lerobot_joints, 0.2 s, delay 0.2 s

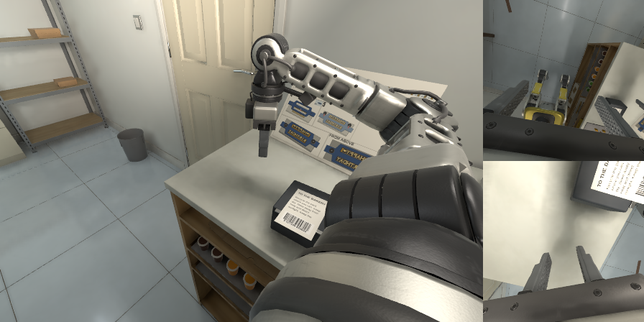R joints -36 81 55 110 -90 110 -13, 312 -473 1000, 0 0 -100, -45 89 0, 42. L joints 150 -12 -130 44 -16 106 -135, 406 -42 1274, 0 0 -100, 0 -100 0, 110. Torso joints 388. Base. Head -55 35. Camera 95 -72 1278, 47 -67 -58, -81 -58 0
{"right_j1.pos": -36.0, "right_j2.pos": 81.2, "right_j3.pos": 55.1, "right_j4.pos": 110.4, "right_j5.pos": -90.4, "right_j6.pos": 110.2, "right_j7.pos": -12.7, "right_grip.pos": 39, "left_j1.pos": 150.0, "left_j2.pos": -12.1, "left_j3.pos": -130.2, "left_j4.pos": 44.4, "left_j5.pos": -15.9, "left_j6.pos": 106.4, "left_j7.pos": -135.5, "left_grip.pos": 100, "t1.pos": 388.2, "forward.pos": 0.0, "left.pos": 0.0, "turn_left.pos": 0.0, "pan.pos": -54.6, "tilt.pos": 35.3}

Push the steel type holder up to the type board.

{"right_j1.pos": -36.0, "right_j2.pos": 81.4, "right_j3.pos": 55.0, "right_j4.pos": 110.3, "right_j5.pos": -90.3, "right_j6.pos": 110.0, "right_j7.pos": -12.7, "right_grip.pos": 39, "left_j1.pos": 149.8, "left_j2.pos": -12.2, "left_j3.pos": -130.3, "left_j4.pos": 44.1, "left_j5.pos": -16.0, "left_j6.pos": 106.5, "left_j7.pos": -135.6, "left_grip.pos": 100, "t1.pos": 388.2, "forward.pos": -82.9, "left.pos": 0.0, "turn_left.pos": 0.0, "pan.pos": -54.6, "tilt.pos": 35.2}
